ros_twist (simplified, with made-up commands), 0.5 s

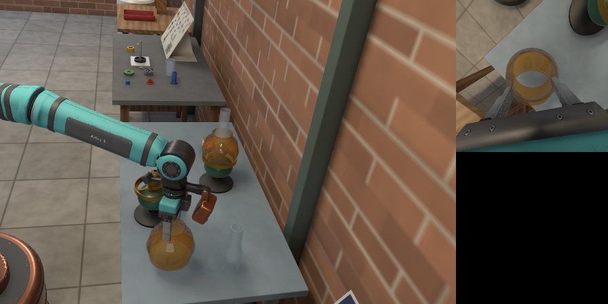R 738 -251 175, 0 0 -100, 37 93 0, 78. Camera 639 -1145 1001, 21 82 -53, 98 -17 12

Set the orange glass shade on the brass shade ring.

twist: {linear: {x: -0.018, y: 0.143, z: 0.182}, angular: {x: 0.00, y: 0.01, z: 0.01}}
gripper: {position: 0.072}
